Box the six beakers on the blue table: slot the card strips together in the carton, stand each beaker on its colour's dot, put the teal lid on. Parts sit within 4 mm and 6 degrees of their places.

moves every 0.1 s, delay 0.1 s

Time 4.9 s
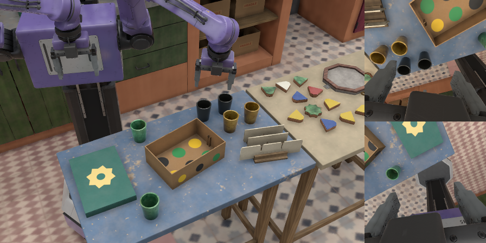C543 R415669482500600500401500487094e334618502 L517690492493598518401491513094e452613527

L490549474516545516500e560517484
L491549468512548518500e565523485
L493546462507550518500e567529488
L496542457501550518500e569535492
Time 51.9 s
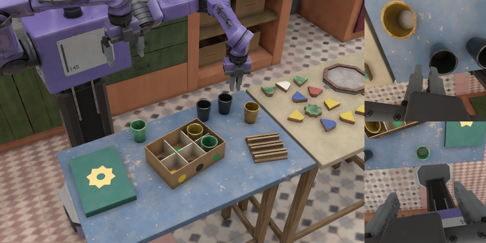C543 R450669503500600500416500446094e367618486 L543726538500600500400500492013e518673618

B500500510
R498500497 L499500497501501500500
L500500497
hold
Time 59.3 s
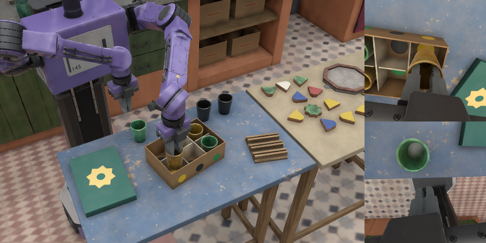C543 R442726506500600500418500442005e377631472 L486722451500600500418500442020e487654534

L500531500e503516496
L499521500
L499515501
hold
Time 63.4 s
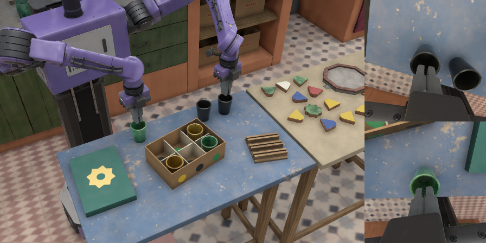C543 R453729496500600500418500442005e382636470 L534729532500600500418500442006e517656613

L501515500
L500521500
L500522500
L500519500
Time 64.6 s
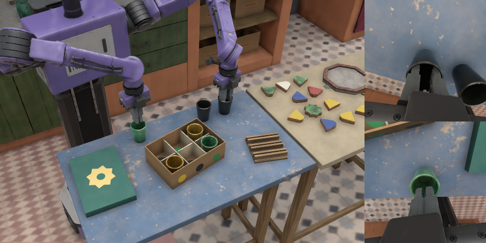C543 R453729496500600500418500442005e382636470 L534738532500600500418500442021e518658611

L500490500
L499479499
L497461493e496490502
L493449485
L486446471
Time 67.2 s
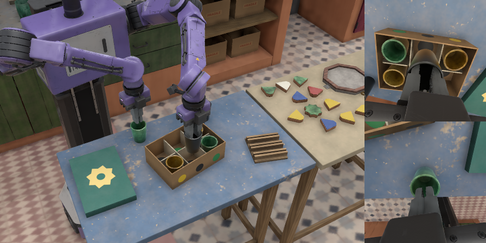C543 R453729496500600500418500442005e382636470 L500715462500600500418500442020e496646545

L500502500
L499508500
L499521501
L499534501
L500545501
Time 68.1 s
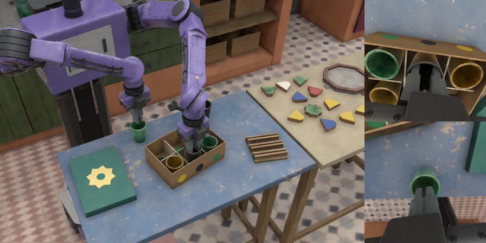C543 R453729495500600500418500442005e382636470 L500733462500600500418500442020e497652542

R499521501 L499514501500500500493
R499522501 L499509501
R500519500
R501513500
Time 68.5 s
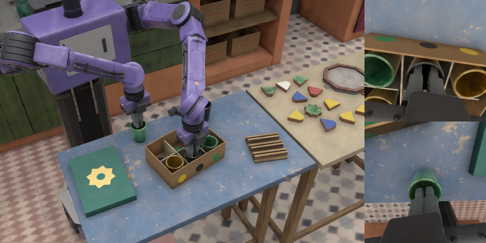C543 R453735496500600500418500442005e384639470 L500738462500600500418500442013e498655541

R500508500500500500518 L500499500
L500488500
L500476500
L501469502
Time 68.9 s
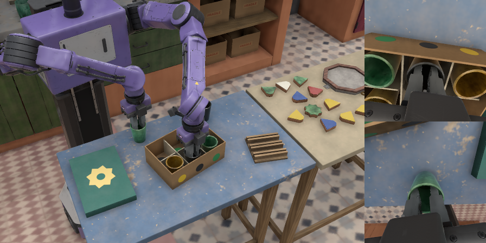C543 R453738496500600500418500442019e386640469 L500737462500600500418500442013e498655541

R500501500 L501469507500500500494
L504475521
R500500500 L508482537e517477535
R500492500 L511489553e524476549
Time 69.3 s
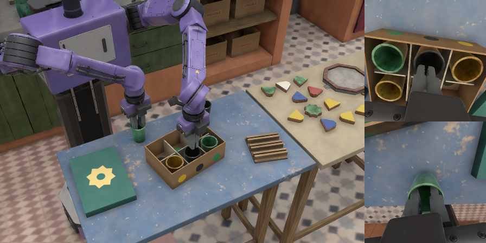C543 R453738496500600500418500442019e386640469 L501728465500600500418500442005e498650544

R501481500 L513495565e527478558
R506463498 L514499571e526481564
R512449494 L514501574e524487566
R524445488 L514503575e521492568
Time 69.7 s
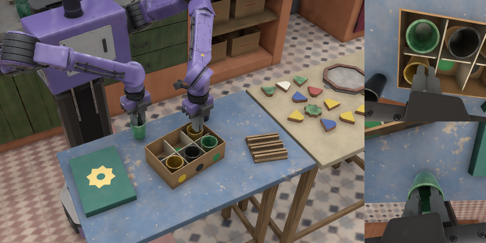C543 R454732495500600500419500442019e384638470 L505726484500600499418500442005e506642561

R537450481 L514505575501500500500e518497570
R550465475 L514506574e514503571
R559479470 L513507571e511508570
R563491468 L511506560e507511561
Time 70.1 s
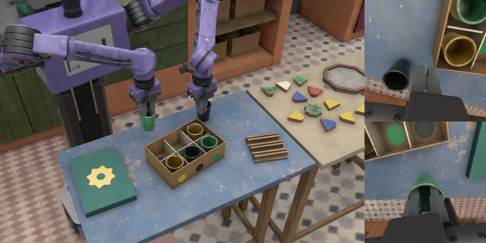C543 R465717489500600500418500442019e385636473 L510727507500600499419500442005e512640583

R561496468 L508505547e505512548
R552499473 L505503531
R541500478 L502502519
R527500485
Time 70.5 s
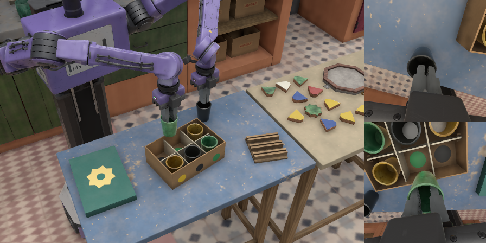C543 R483715480499600500418499442019e399644479 L513728522500600499418500442005e514644600

R516500491
L500500501
hold
hold
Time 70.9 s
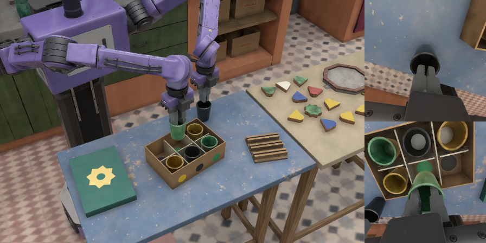C543 R489716477500600500418500442019e406650483 L513729523500600500418500442005e514645602

hold
R500503500
R500508500
R500521500
R500534500
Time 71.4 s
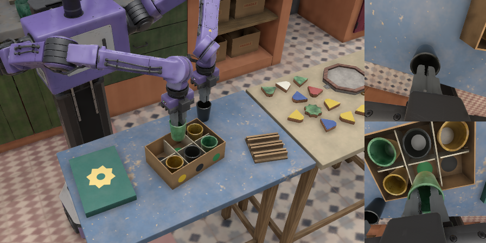C543 R489717477500600500418500442019e406650483 L513729523500600500418500442005e514645602

R500544500
R500547500
R500540501
R500530501
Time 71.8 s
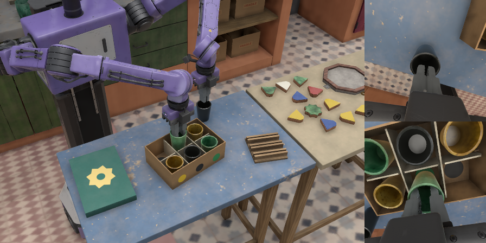C543 R489728477500600500418500442019e407656481 L513729523500600500418500442005e514645602

R499521501
R499515500500500500493
R499509500 L499503501
L500507500
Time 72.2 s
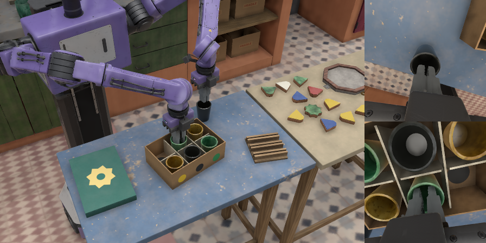C543 R489737477500600500418500442012e408660480 L513729523500600500418500442005e514644602

L500515500
R500498500 L500521500
R500487500 L500522500
R499475500 L500518500
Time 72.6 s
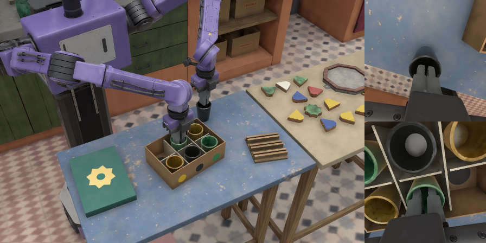C543 R489738477500600500418500442012e408661480 L513733523500600500418500442005e515645601

R497467497500502499500e493480500 L500512500
R493466492500506500488e490478499 L499507500499500500518
R487473484500512500500e486479494
R481482477500519500500 L499502500
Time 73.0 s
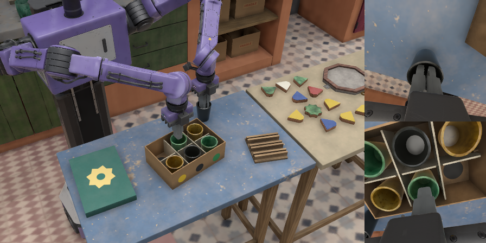C543 R488729475500600500417500445000e406656480 L513737523500600500418500442018e516647599

R476490471500524500500 L500501500500500500500
R474495468500526500500
R474499467501526500500
R474501468501526500500 L500500500
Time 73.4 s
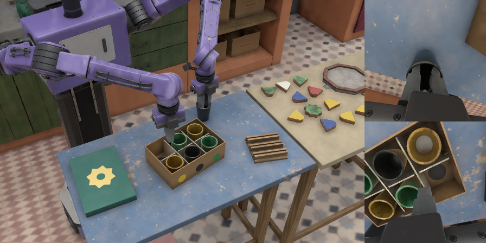C543 R482725468500600499407500463000e400651475 L513737523500600500418500442019e516647599

R474502468500527500500 L500492500
R474502468500527500500 L500481500e497496506
R473502468500527500500 L498463497e494490508
R473502468500526500500 L494450493e491484506
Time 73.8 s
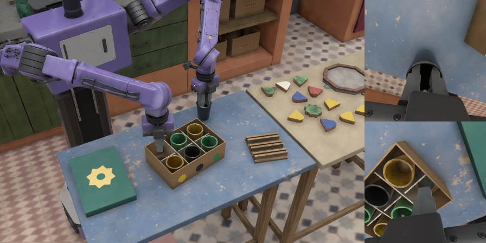C543 R473726457501600500400500495000e393649470 L513735523500600500418500442019e515646600

R472502468500526500500 L489445485e488478496
R473502467500526500500 L483449475e486474483
R473502467500527501500 L475464463e486474466
R473502467500527501500 L468479453e486477452
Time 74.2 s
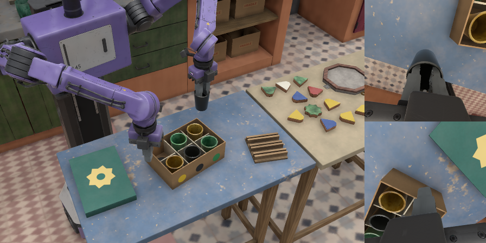C543 R464726447501600500403501523000e386647465 L510719518500600500419500442019e512640600

R473502467500527500500 L463491446e485481441
R473503467500527500500 L461497442e483486437
R473502468500526500500 L459499440e480491435
R474502468500526500500 L458500439e478496436
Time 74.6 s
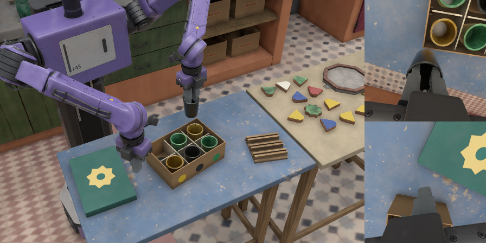C543 R456727437500600500414500551000e380647462 L499715502500600500418500442019e508634584

R474502468500526500500 L458500438e475500437
R474503467500527500500 L458500439e473504439
R474506468500527500500 L459500440e471508442
R474510469500527500500 L461500443e470511446
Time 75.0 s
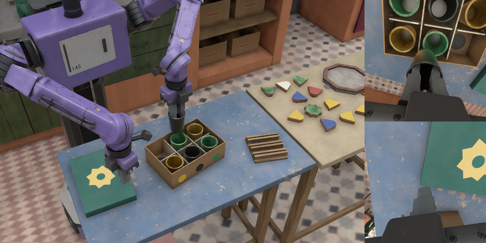C543 R448728426500600500432500573000e375647460 L486715483500600500418500442019e500633564

R476516472500525500500 L467500451e473512455
R479522475500522500500 L474500462e478511466
R485527482500516500500 L483500475
R490529488500511500500 L491500486
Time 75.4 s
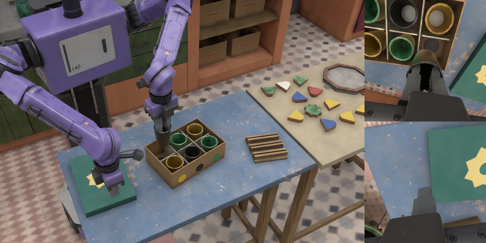C543 R440733418501600500453500588000e372649457 L476715468500600500418500442019e491636548

R495523494
R498516497
hold
hold
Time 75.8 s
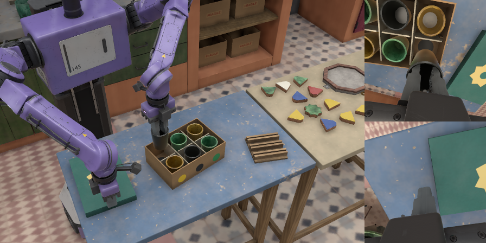C543 R439740415500600500460500592000e371654455 L474715466500600500418500442019e489637545

hold
R500500501
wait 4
R496491498 L500503500
R492482495 L500508500
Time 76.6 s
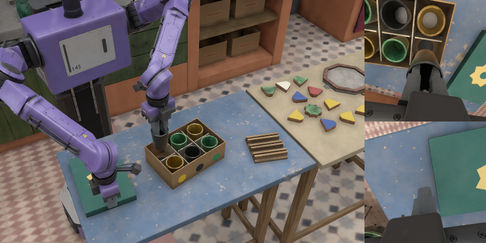C543 R439741415500600500460500592000e371654455 L474715466500600500418500442019e489637545

R487470491e490483504 L500521500
R485464489 L499534500
R485465489 L500544500
R488472491 L500547500
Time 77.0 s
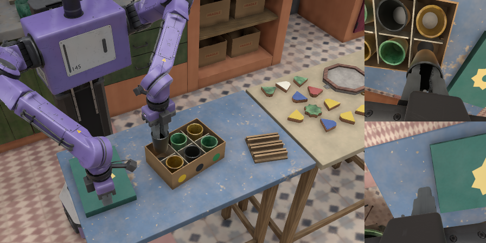C543 R436734413501600500460500592000e369650456 L474720466500600500418500442019e489639544

R493482494 L500540500e504517490
L500531501e504514492
L500521501e503511494
L500515501
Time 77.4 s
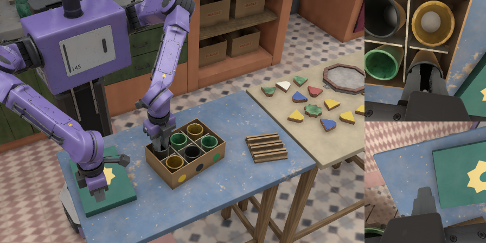C543 R433726411501600500460500592000e366647457 L474734465500600500418500442019e490645541

L500509501
hold
R500500500
L500505501501500500493
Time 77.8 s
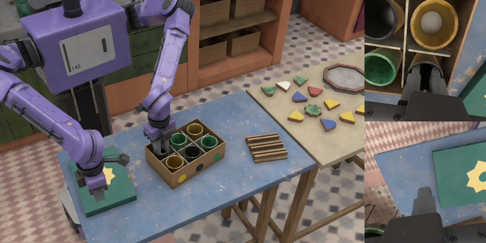C543 R432726411501600500460500592000e366647457 L474736466501600499418500442019e490646540

hold
hold
hold
L499492500
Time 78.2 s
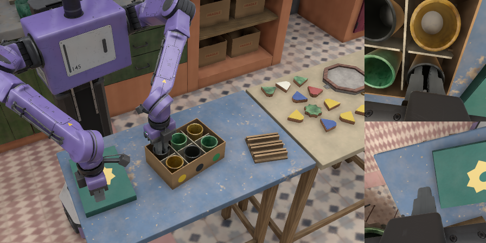C543 R433726411500600500460500592000e366647457 L474738466501600500418501442012e490646540

L499481500
L497472500499501500500
L494470501500503500500
L487474503500508500488
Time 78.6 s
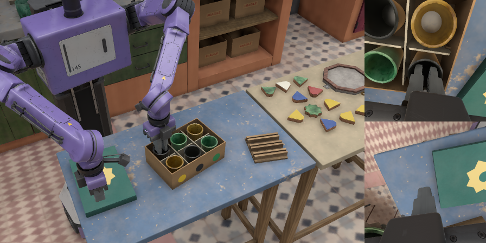C543 R433726411500600500460500592000e366647457 L474734466501600500418500442012e490644541

L480481504500515500500e499493504
L473488505500521500500e499496502
L469493506500525501500e499499500
L468496507500526500500e498500498
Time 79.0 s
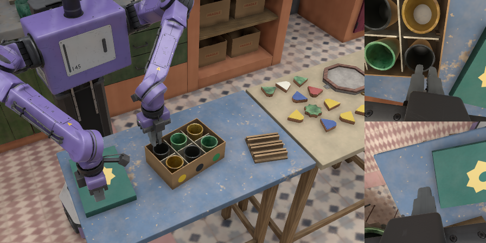C543 R432726411501600500460500592000e366647457 L469727467501600499412500453000e489641542

L467498507500526500500
L467499507500526500500
L467500506500527500500
L467501506500527500500
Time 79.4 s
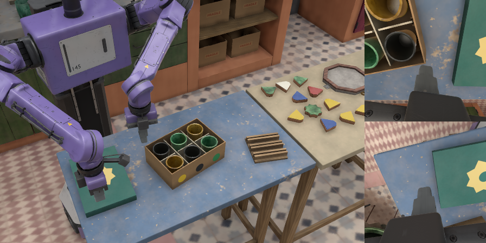C543 R432726411500600500460500592000e366647457 L459726469501600499402500480000e488641542

L467501506500527500500
L467501507501527500500e495506493
L467501507500526500500
L467502507500527500500
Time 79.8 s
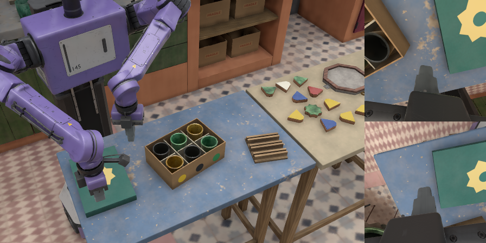C543 R432726411500600500460500592000e366647457 L449726471501600499400501509000e486641540

L467502507500526501500
L468502506500527500500
L467502506500526500500
L467504506500527500500e492510489
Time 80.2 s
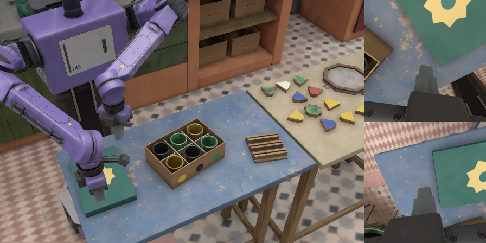C543 R432726411500600500460500592000e366647457 L438727473500600499407501537000e484643537

L467505506500527500500
L468506506500527500500
L468507506500526500500
L468509507500526500500
